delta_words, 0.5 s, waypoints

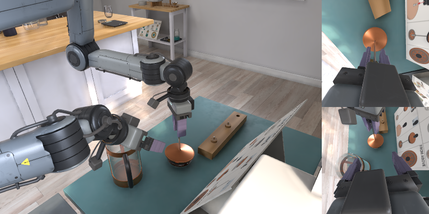R -66 422 508, 43 70 57, 80 0 -60, 94. L 35 494 638, 1 100 -1, 28 -1 -96, 28. Base. Camera 636, -3 53 85, 100 6 0

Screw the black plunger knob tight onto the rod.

R left 2 tipaway 0 L left 5 up 1 away 1 tipaway 0 open 28 B500500500
